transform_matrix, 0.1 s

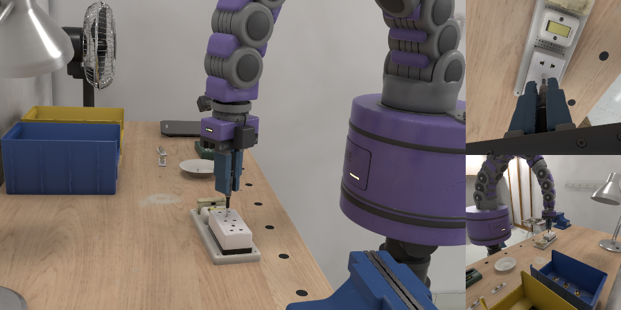R 481 212 114, -1 0 -100, -81 -59 1, 14. Base. Camera 617 1091 443, -15 -94 -29, -99 14 6
matrix: 0.589 -0.808 -0.010 0.481 -0.808 -0.589 0.005 0.212 -0.010 0.005 -1.000 0.114; gripper: 0.014
base: 0.000 0.000 0.000

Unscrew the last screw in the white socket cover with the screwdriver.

matrix: 0.839 -0.544 -0.003 0.481 -0.544 -0.839 0.001 0.213 -0.003 0.001 -1.000 0.110; gripper: 0.004
